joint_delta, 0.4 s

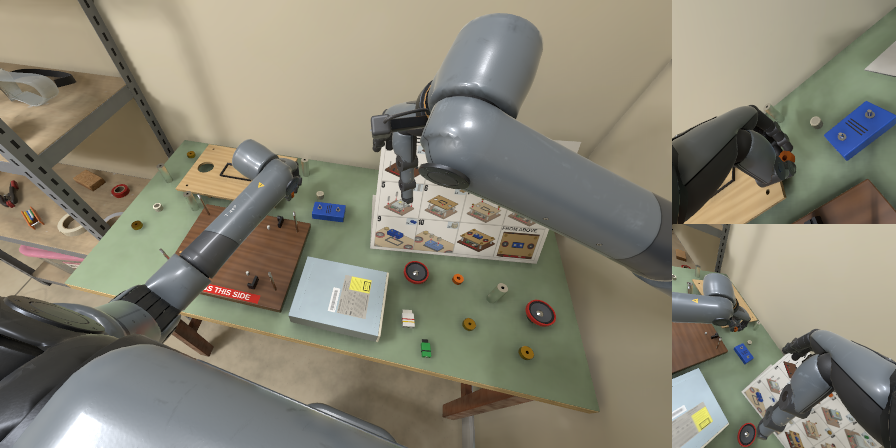R joints 64 38 -52 126 50 -91 57, 486 57 1168, 0 -1 -100, 86 51 -1, 96, tips 17 -13 122, 29 106 123, 6 107 125, -18 107 121. L joints 12 29 -11 92 18 -63 23, 614 335 882, -1 -1 -100, -99 -10 1, 14, tips 16 -30 123, 25 -59 125, 6 -63 124, -13 -40 59. Torso joints 746. Base. Camera 120 25 1493, 57 20 -80, 34 -94 0

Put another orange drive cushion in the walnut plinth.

R500500500500499500500500t500500500i500500500m500500500r500500500 L421457522624353388665486t502488497i499508497m500505498r500499498
